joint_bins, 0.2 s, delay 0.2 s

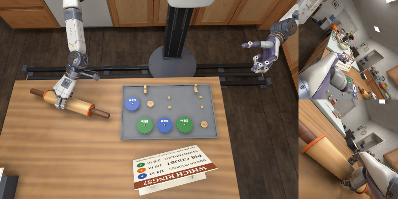R joints 80 78 -102 83 20 -38 70, 600 -644 43, 23 -41 -88, 87 -32 37, 53, tips 15 12 124, 24 80 125, 6 80 125, -10 43 56, -22 41 51. L joints 53 74 -58 124 19 -4 150, 533 152 285, 17 -99 -1, -99 -17 0, 86, tips 15 3 124, 24 -97 126, 7 -97 125, -10 -40 66, -21 -39 59. Torso joints 701. Base. Camera 920 -243 880, -35 1 -94, 3 100 0

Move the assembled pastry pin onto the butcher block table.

127 128 128 127 127 129 129 100 126 120 132 128 132 129 128 132 130 128 128 128 128 128 128 128 128 128 128 128 128 128 228 128 128 128 128 128 128 128 128 128 128 128 128 128 128 128 128 128 128 128
